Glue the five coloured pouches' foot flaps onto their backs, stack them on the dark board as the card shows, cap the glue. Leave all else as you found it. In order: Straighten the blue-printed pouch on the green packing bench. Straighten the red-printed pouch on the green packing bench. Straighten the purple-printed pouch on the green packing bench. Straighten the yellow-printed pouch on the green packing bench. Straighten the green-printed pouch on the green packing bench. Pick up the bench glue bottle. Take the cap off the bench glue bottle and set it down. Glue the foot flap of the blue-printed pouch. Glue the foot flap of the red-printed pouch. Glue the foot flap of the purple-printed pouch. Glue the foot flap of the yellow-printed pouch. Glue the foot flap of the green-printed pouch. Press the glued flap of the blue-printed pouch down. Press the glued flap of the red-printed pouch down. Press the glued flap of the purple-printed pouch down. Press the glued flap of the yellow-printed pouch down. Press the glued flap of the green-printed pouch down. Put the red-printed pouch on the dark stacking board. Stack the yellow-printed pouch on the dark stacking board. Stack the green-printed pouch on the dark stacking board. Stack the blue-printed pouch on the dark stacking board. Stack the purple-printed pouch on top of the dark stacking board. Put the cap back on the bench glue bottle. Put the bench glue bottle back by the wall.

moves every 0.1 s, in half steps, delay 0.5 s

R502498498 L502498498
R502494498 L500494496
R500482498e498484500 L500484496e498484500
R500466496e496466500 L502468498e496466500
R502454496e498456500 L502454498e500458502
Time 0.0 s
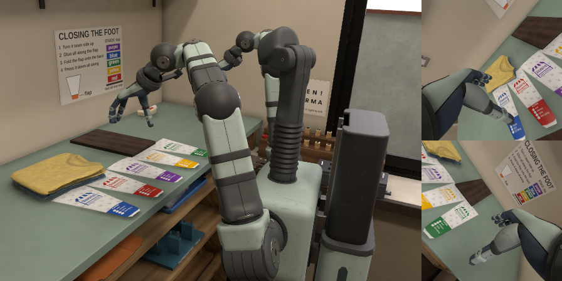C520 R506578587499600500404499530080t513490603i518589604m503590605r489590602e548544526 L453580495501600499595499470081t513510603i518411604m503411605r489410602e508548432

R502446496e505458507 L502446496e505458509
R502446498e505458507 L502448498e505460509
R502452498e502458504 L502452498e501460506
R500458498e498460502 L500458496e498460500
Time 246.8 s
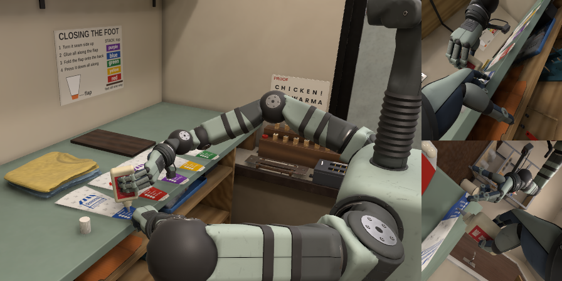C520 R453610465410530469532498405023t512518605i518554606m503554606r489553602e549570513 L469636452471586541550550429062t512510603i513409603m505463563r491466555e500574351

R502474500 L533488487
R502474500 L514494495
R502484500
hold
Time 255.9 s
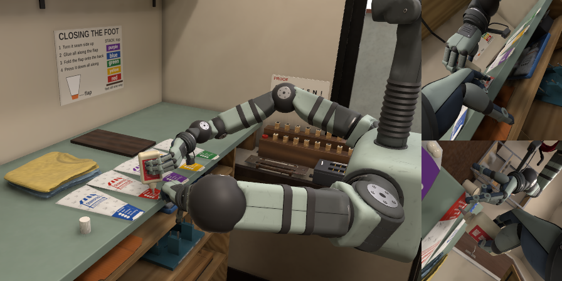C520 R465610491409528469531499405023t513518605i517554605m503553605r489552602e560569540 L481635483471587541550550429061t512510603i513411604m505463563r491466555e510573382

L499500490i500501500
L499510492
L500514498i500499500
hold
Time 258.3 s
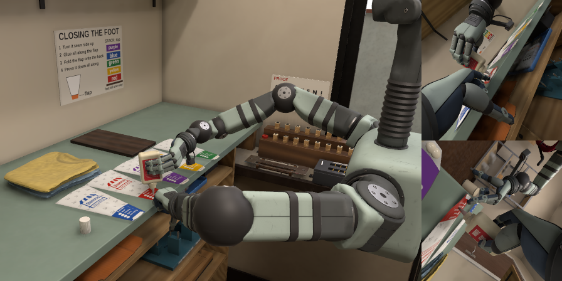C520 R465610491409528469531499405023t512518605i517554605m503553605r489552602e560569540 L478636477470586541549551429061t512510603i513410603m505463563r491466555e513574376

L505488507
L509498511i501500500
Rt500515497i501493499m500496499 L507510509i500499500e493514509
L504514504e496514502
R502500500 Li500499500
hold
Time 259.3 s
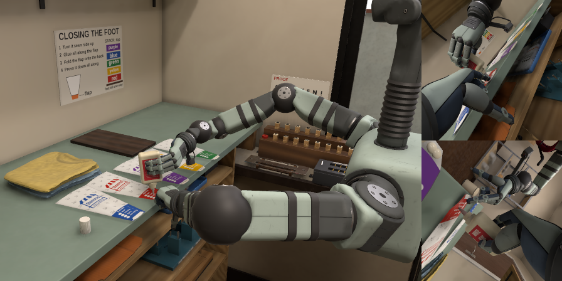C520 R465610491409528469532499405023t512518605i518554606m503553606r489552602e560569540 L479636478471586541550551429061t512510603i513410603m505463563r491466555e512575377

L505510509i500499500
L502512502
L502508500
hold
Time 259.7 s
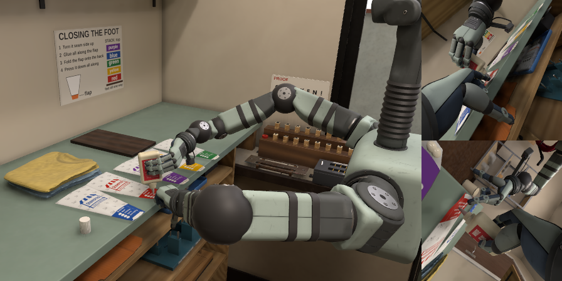C520 R464610491409528469532499405023t512518605i518554606m503553606r489553603e560570539 L478634478471586541550550429061t512510603i513411604m505463563r491466555e512574376

L500496500i500501500
L500488500
L504480498i500501500
R504498500 L513474495
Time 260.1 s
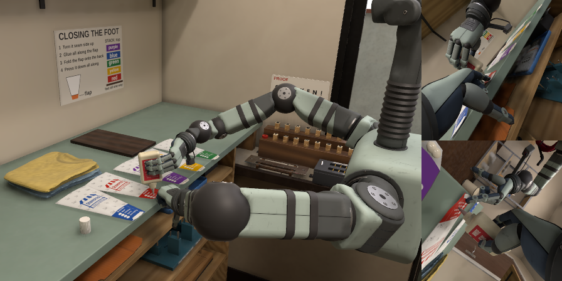C520 R465610491409528469532499405023t512518605i518554606m503553606r489553603e560569539 L479635480471586541550550429061t512510603i513411604m505463563r491466555e512574378

R504490500t502515497i499493498 L536476483i500497499
R502482500 L552482477
R502474500 L540488482
R504474500
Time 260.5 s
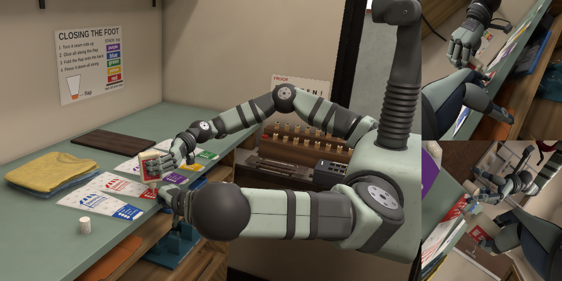C520 R465610491409528469532499405023t512518605i518554606m503553606r489553603e560570539 L479635480471586541550550429060t512510603i513412604m505463563r491466555e512574378

R504484500
hold
Rt498515497
hold
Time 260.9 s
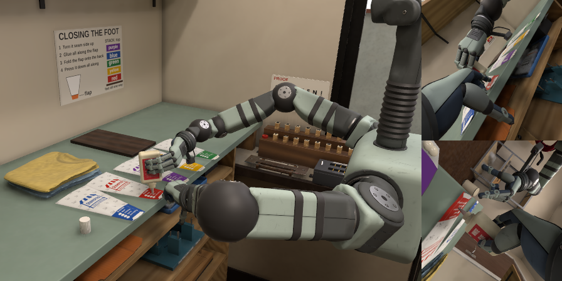C520 R465609491409528469531499405023t514518605i518554606m503553606r489552602e561568539 L485630477471586541550550429060t512510603i513413605m505463563r491466555e515571373

R502498500500498500500 L504500502
R500506502498484500500 L503502514500494500500
R498514504498474500500 L501506528500486500500
R499520508500482500500 L499510534500482500500
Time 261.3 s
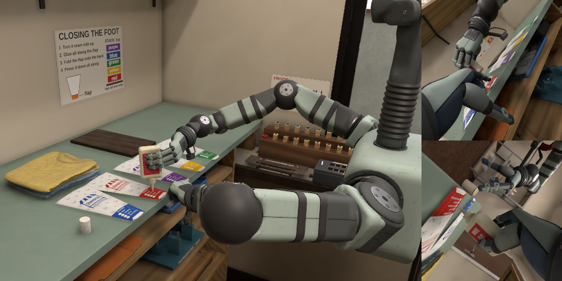C520 R465606491409528469531499405023t514518605i517554606m503553606r490552602e561567539 L487630476471587541550550429060t512510603i513412604m505463563r491466555e515571372

R502514504 L499508534500484500500
R506508499 L496504522500490500500
R506506499 L489504511
L486506505e493514505
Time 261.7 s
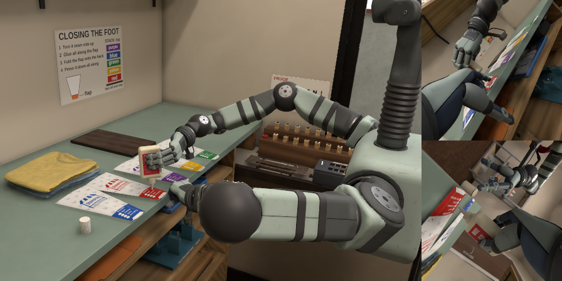C520 R464606491411528465536498407023t513518605i517554606m503553606r489552602e560570539 L487630477470586540551550430060t512510603i513412604m505463563r491466555e514571374

R502504500500500500500 L488506503
L492506503
L496506504
L498510502
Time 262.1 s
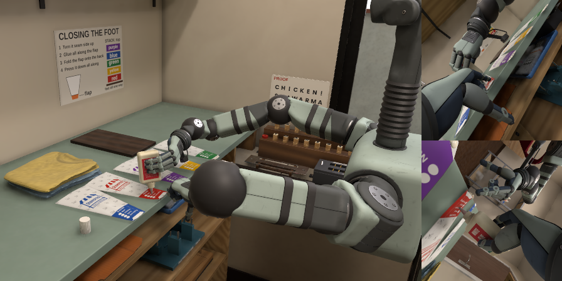C520 R464609492414528458544498410023t513518605i517554606m503553606r489552602e558578539 L486632483466587537558550436060t512510603i513412604m505463563r491466555e511568385

L500516500
hold
hold
L500494500
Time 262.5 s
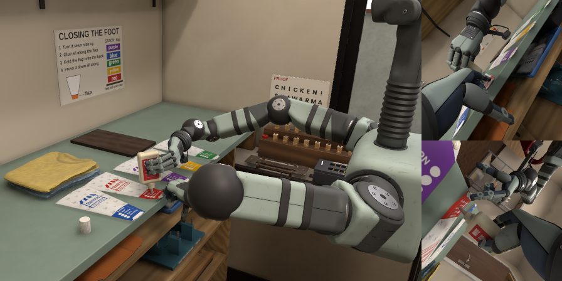C520 R464610492414527458544498410023t512518605i517554606m503553606r489552602e557579539 L483634484466587537559550436060t512510603i513412604m505463563r491466555e510570386

L500486498
L499488494
Rt499515497i500492498r500499499 L497500490
L499510492
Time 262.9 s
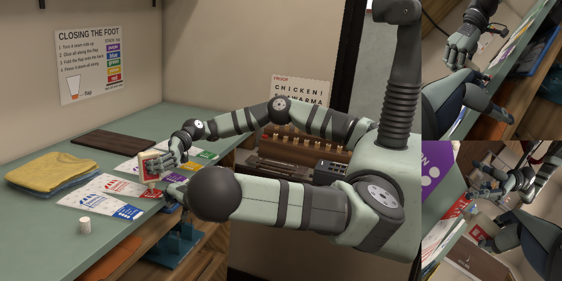C520 R464610492414527458544498410023t512518605i517554606m503553606r489552602e557579539 L483636484466586537558550436061t512510603i513410603m505463563r491466555e509572387

L500514496
hold
Ri500492497r500499500
L500496500
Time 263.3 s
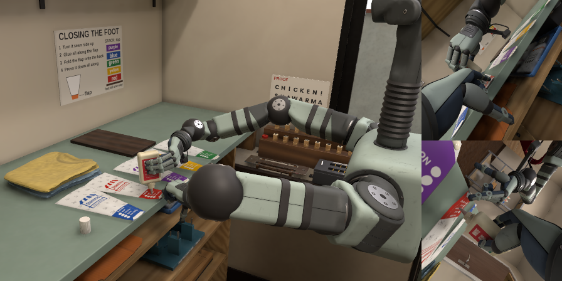C520 R464610492414527458544498410023t512518605i517554606m503553606r489552602e557579539 L482634484466587537559550436060t512510603i513412604m505463563r491466555e510570386

L502488500
L504480500
R504500500 L512474497
R504492500 L532476485
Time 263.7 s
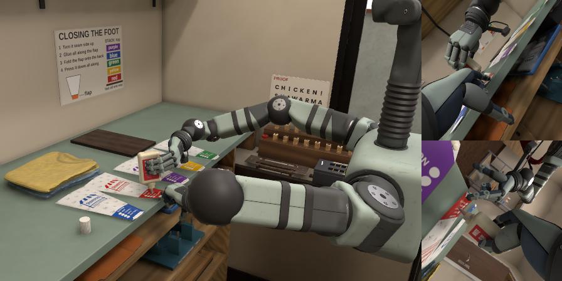C520 R464610491414527458544498410023t512518605i517554606m503553606r489553602e557579539 L482636482466586537558550436061t512510603i513410603m505463563r491466555e510572385

R504482500 L544482476
R504474500 L532488483
R504474500 L515494493
L504500500500500502500
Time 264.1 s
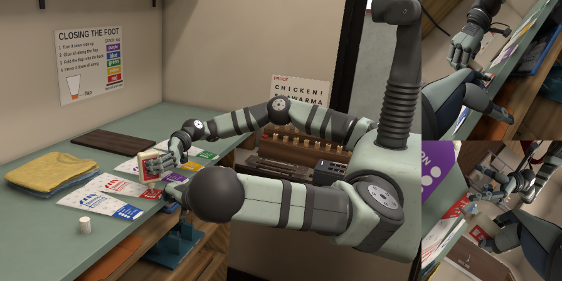C520 R464610492414527458544498410023t512518605i517554606m503553606r489553602e557579539 L482634482466587537558550436060t512510603i513412604m505463563r491466555e510570385

R502494500
L502500500500500500500
hold
B500499500
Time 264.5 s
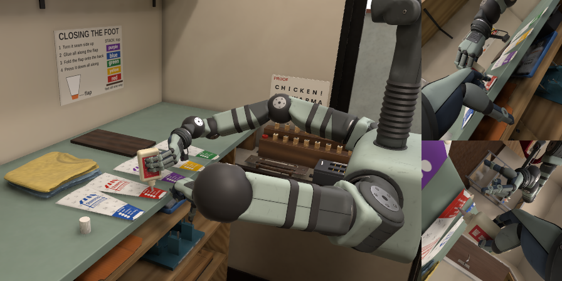C520 R464607492414528458543498410023t512518605i517554606m503553606r489553602e558577539 L489630479466587537559550436060t512510603i513412604m505463563r491466555e513567381

B500491500
B500476500
B500460500
B500451500
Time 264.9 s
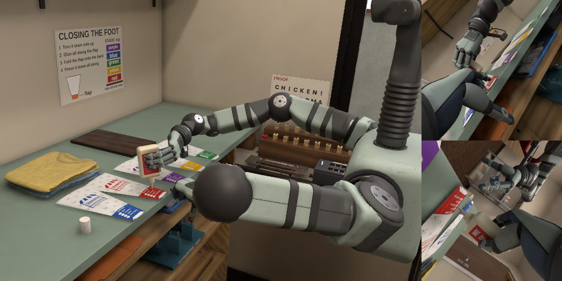C520 R464606492414528458543498410023t512518605i517554606m503553606r489553602e558576539 L489630479466586537558550436060t512510603i513412604m505463563r491466555e512568381

B499450500
B499457500
B500469500
B500485500
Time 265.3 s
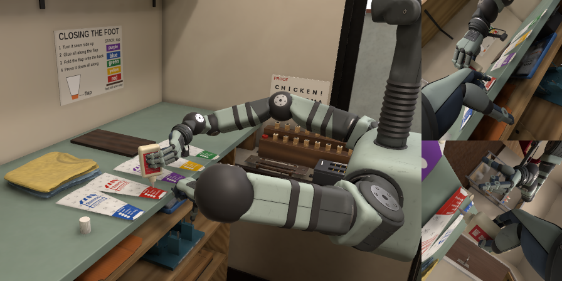C520 R465606494414528458544499410023t512518605i517554606m503553606r489553602e560576543 L490630482466586537559550437060t512510603i513412604m505463563r491466555e514567385

hold
hold
hold
hold
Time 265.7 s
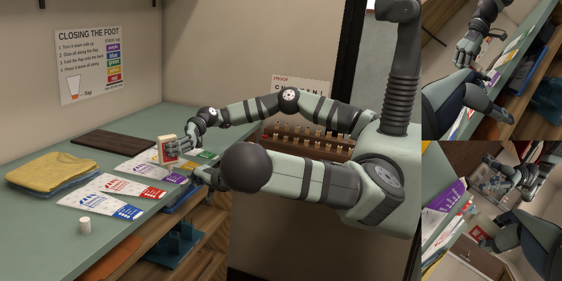C520 R475605516414527458544498410023t512518605i517554606m503553606r489553602e568576561 L500630502466587536558550436060t512510603i513412604m505463563r491466555e523567403

hold
hold
hold
R520496480500512500500 L492500483500514500500
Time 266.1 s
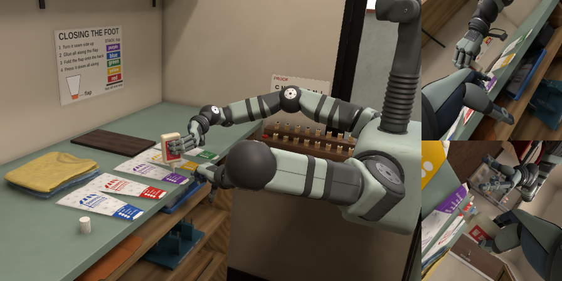C520 R476606517414528458544498410023t512518605i517554606m503553606r489553602e570576565 L501630505466586537559550436060t512510603i513412604m505463563r491466555e524568407

R537494469500526500500 L483498470500526500500
R532494479502522500500e521426490 L488494473500520500500
R517498494 L497496488500508500500
L500500502500502500500
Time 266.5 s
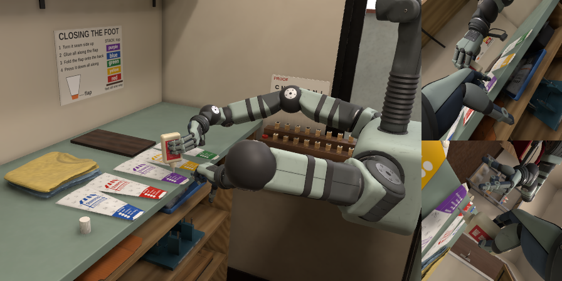C520 R476605518414528458543498410023t512518605i517554606m503553606r489553602e570576565 L501630505466587537558550436060t512510603i513412604m505463563r491466555e524568407

hold
hold
hold
hold
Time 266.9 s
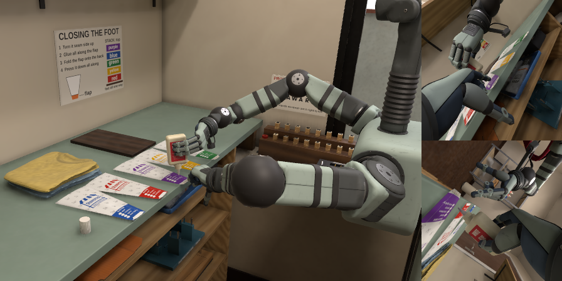C520 R481605514409528469532498405023t512518605i517554606m503553606r489553602e574562564 L499630501471587541550550429060t512510603i513412604m505463563r491466555e527571398

R504496498 L504498498
hold
Rt501515497m501495498
hold
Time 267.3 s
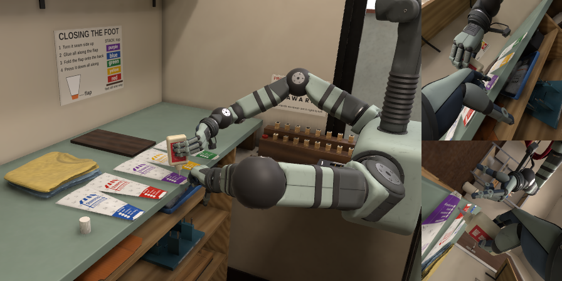C520 R481605514409528469531498405023t512518605i517554606m503553606r489553602e574561564 L498630501471587541550550429060t512510603i513412604m505463563r491466555e528571398

hold
R506510503 L502516502
R508522505 L502536504
R506522505 L501546506
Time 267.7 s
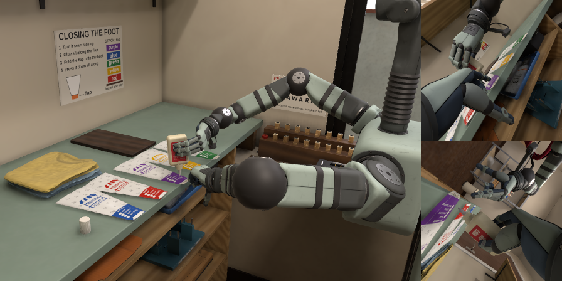C520 R481605514409528469532498405023t512518605i517554606m503553606r489553602e574561564 L499630501471587541550550429060t512510603i513412604m505463563r491466555e528571397

R504514502 L501542506
R504508500 L504524502
R504506500
R504506500
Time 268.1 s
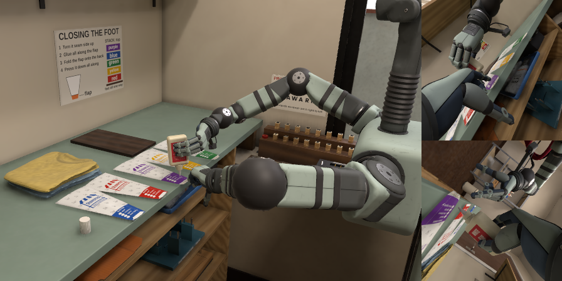C520 R481606514409528469532498405023t513518605i517554606m504553606r489553602e574562564 L499631501471586541550550429060t512510603i513412604m505463563r491466555e527572398

hold
hold
hold
hold
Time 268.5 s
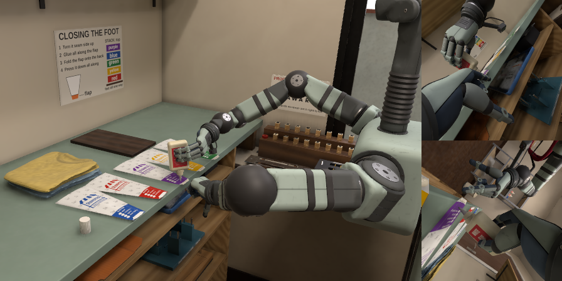C520 R481610514409528469532498405023t513518605i517554606m504553606r489553602e573563564 L498639502471587541550550429060t512510603i513412604m505463563r491466555e525576400

L500500502
L500500504
hold
hold
hold
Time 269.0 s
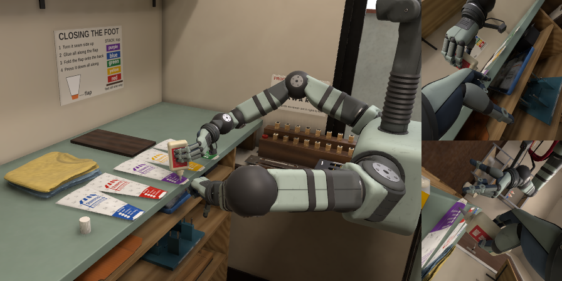C520 R481610514409528469532498405023t512518605i517554606m504553606r489553602e573564564 L499639502471587541550550429060t512510603i513412604m505463563r491466555e525577400

L491500505
L483500510
L487492509
L494484503
L500480502
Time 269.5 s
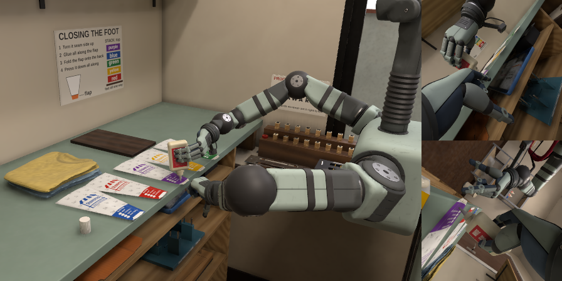C520 R481610514409528469532498405023t512518605i517554606m504553606r489553602e573564564 L498640502471587541550550429060t512510603i513412604m505463563r491466555e525577401

L502482502
L500484502
L498486502
L496488502
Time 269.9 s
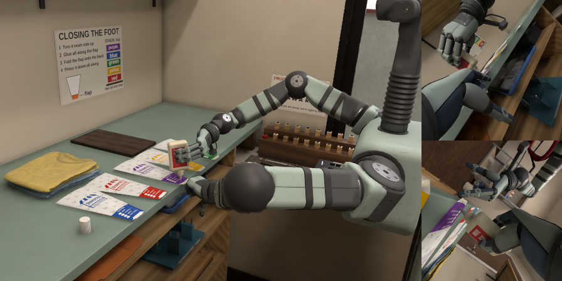C520 R481610514409528469532498405023t512518605i517554606m504553606r489553602e573564564 L496639503471587541550550429060t512510603i513412604m505463563r491466555e524576402

L496490504
L496494504
L496498504
L496502504
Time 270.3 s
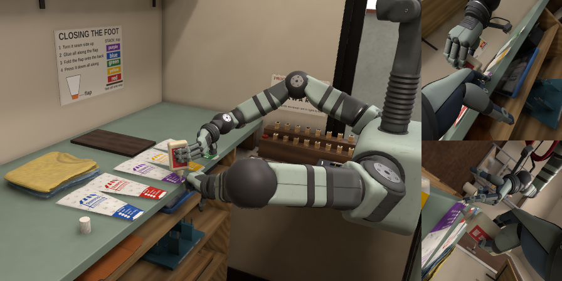C520 R481610514409528469532498405023t512518605i517554606m504553606r489553602e573564564 L495636504471586541550550429060t512510603i513412604m505463563r491466555e525574402

L498504504
L500508502
R504502500 L500510500
R504494500 L502506500
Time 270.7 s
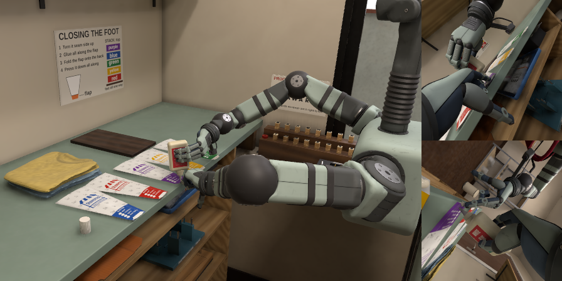C520 R481610514409528469532498405023t512518605i517554606m504553606r489553602e573564564 L494634504471587541550550429060t512510603i513412604m505463563r491466555e525572403

R500486504 L502504500i500499500
R481486512
R464492519
R474506516
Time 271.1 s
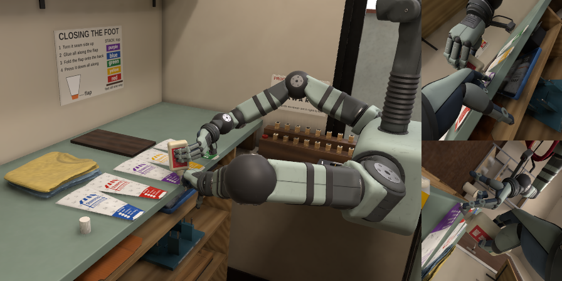C520 R481610514409528469532498405023t512518605i517554606m504553606r489553602e573564564 L493635505471586541550550429060t512510603i513412604m505463563r491466555e524573403

R493514505
R502510500500502502500 L504494502i500503501
L503488506
L497488510i500503501
